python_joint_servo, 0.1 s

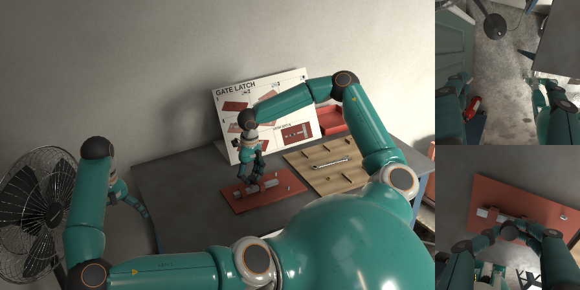R joints 146 50 -112 98 122 -69 141, 493 -61 74, -1 0 -100, 23 -97 0, 20, tips 0 -18 144, 12 19 146, -12 20 146. L joints 149 109 -96 106 -68 109 -60, 399 422 206, 0 0 -100, 0 -100 0, 126, tips 0 75 145, 12 -74 147, -12 -74 147. Torso joints 384. Base. Camera -406 544 942, 73 -40 -55, -51 -86 -7
right.servo_j([2.557, 0.864, -1.955, 1.710, 2.137, -1.208, 2.465])
right.gripper.move(0.020)
right.move_thumb(0.000, -0.018, 0.144)
right.move_index(0.012, 0.019, 0.146)
right.move_middle(-0.012, 0.020, 0.146)
left.servo_j([2.594, 1.896, -1.678, 1.848, -1.183, 1.909, -1.054])
left.gripper.move(0.126)
left.move_thumb(0.000, 0.075, 0.145)
left.move_index(0.012, -0.074, 0.147)
left.move_middle(-0.012, -0.074, 0.147)
torso.move(0.384)
base.move(0.000, 0.000, 0.000)

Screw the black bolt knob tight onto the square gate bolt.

right.servo_j([2.562, 0.863, -1.958, 1.709, 2.144, -1.206, 2.506])
right.gripper.move(0.006)
right.move_thumb(0.000, 0.011, 0.129)
right.move_index(0.012, -0.006, 0.135)
right.move_middle(-0.012, -0.006, 0.135)
left.servo_j([2.596, 1.896, -1.676, 1.848, -1.183, 1.911, -1.054])
